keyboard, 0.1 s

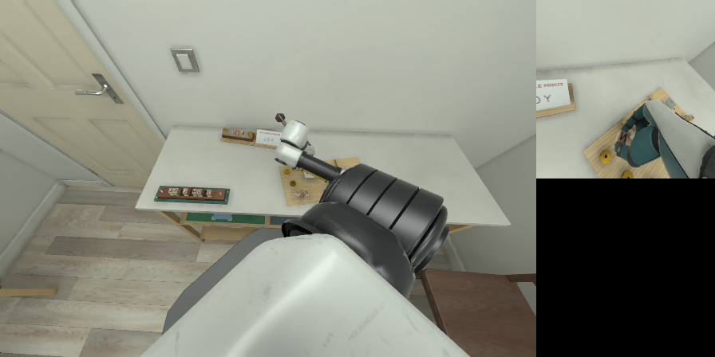R 120 611 482, -22 97 3, 83 17 53, 9, tips 15 28 124, 16 60 125, 6 45 63, -10 43 56, -22 42 51. Base. Head -43 58. Camera 708, 0 85 52, 100 0 0

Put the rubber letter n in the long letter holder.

> x9 B 0 1 0.4
